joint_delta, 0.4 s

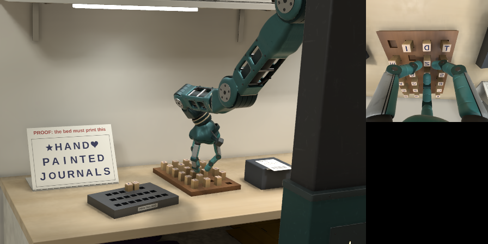R joints -8 35 49 -34 -101 -56, 554 1 72, 12 1 -99, 44 90 6, 25, tips 0 -21 153, 18 10 153, -18 10 152. Torso joints 811. Base. Camera -1148 892 649, 88 -42 -22, -42 -90 5

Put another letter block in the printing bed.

R500501492500507503501t500500500i500500500m500500500 B500500500
